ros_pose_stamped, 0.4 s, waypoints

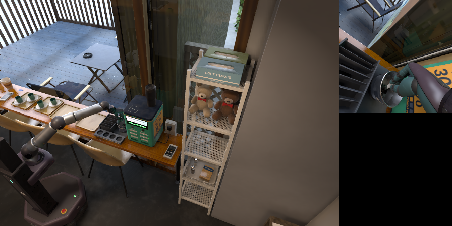R 616 -467 117, -12 -23 -97, 97 -22 -7, 0, tips 14 38 126, 23 50 126, 6 50 126, -10 43 56, -22 42 51. Base. Camera -502 -1362 1474, 68 26 -68, 36 -93 0
pose: {position: {x: 0.6162, y: -0.4668, z: 0.1169}, orientation: {x: 0.773, y: 0.622, z: -0.119, w: 0.053}}
gripper: {position: 0.0000}
thumb: {thumb_x: 0.0145, thumb_y: 0.0380, thumb_z: 0.1256}
index: {index_x: 0.0232, index_y: 0.0501, index_z: 0.1257}
middle: {middle_x: 0.0060, middle_y: 0.0501, middle_z: 0.1264}
ring: {ring_x: -0.0100, ring_y: 0.0430, ring_z: 0.0560}
little: {little_x: -0.0217, little_y: 0.0416, little_z: 0.0511}
base: {forward: 0.0000, left: 0.0000, turn_left: 0.000}

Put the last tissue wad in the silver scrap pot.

pose: {position: {x: 0.6172, y: -0.4812, z: 0.1066}, orientation: {x: 0.773, y: 0.619, z: -0.123, w: 0.055}}
thumb: {thumb_x: 0.0161, thumb_y: 0.0539, thumb_z: 0.1206}
index: {index_x: 0.0220, index_y: 0.0443, index_z: 0.1237}
middle: {middle_x: 0.0055, middle_y: 0.0427, middle_z: 0.1225}
ring: {ring_x: -0.0102, ring_y: 0.0432, ring_z: 0.0558}
little: {little_x: -0.0214, little_y: 0.0415, little_z: 0.0511}
base: {forward: -0.0001, left: -0.0001, turn_left: 0.000}
